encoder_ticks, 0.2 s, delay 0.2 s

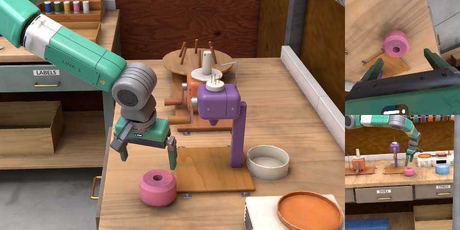R joints 125 92 -116 108 101 -64 -93, 135 -372 114, 10 26 -96, -94 34 0, 110. Torso joints 230. Base. Camera 150 -1276 718, 4 88 -47, 100 -5 0
3469,3098,727,3282,3200,1316,990,110,230,0,0,2048

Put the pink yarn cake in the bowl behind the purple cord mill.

3469,3098,727,3282,3200,1316,990,110,230,21,0,2048
